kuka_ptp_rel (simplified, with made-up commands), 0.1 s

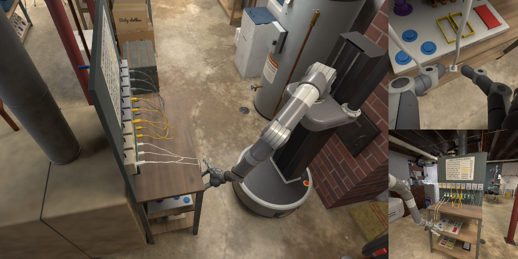R joints -32 98 -12 81 77 -41 102, 634 25 538, 58 -44 -68, -57 -82 4, 26, tips 0 -26 175, 30 125 157, 0 24 178, -30 124 157. Torso joints 815. Base. Camera 949 682 1919, -23 -59 -77, -95 32 3

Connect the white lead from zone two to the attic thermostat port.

GRIP(19.0)
SET_middle({middle_x 0.0, middle_y -1.0, middle_z 0.0})
